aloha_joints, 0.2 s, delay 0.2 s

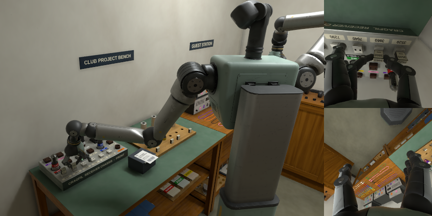R joints -9 138 24 121 -69 44 53, 416 -337 501, 0 0 -100, 0 100 0, 126, tips 0 -75 145, 23 74 147, 0 74 147, -23 74 147. L joints 13 20 82 81 8 -92 -140, 225 775 96, 20 15 -97, -66 75 -2, 17, tips 0 19 143, 23 -79 145, 0 -16 145, -23 -83 144. Torso joints 870. Base. Camera -843 501 845, 91 -14 -38, -14 -99 4
[0.230, 0.345, 1.427, 1.416, 0.146, -1.608, -2.448, 0.14, 0.000, 0.019, 0.143, 0.023, -0.079, 0.145, 0.000, -0.016, 0.145, -0.023, -0.083, 0.144, -0.155, 2.401, 0.413, 2.104, -1.198, 0.765, 0.933, 1.00, 0.000, -0.075, 0.145, 0.023, 0.074, 0.147, 0.000, 0.074, 0.147, -0.023, 0.074, 0.147, 0.870, 0.000, 0.000, 0.000]

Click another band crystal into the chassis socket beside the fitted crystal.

[0.228, 0.348, 1.419, 1.439, 0.147, -1.632, -2.440, 0.15, 0.000, 0.020, 0.143, 0.023, -0.080, 0.145, 0.000, -0.016, 0.145, -0.023, -0.085, 0.143, -0.156, 2.400, 0.413, 2.105, -1.198, 0.763, 0.933, 1.00, 0.000, -0.075, 0.145, 0.023, 0.074, 0.147, 0.000, 0.074, 0.147, -0.023, 0.074, 0.147, 0.870, 0.000, 0.000, 0.000]
